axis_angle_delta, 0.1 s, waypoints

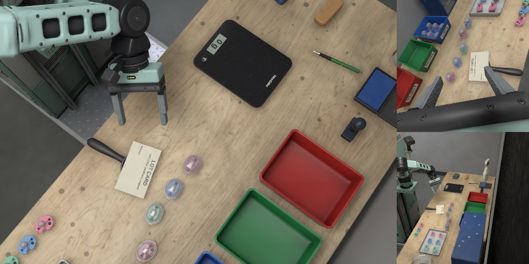R 615 -199 182, 51 -51 -70, -81 -55 -18, 84. Camera 877 -350 1102, -16 21 -97, 80 60 0

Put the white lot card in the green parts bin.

position: -0.3 -1.5 -4.9; rotation: 0.21 0.67 -0.72 9.8
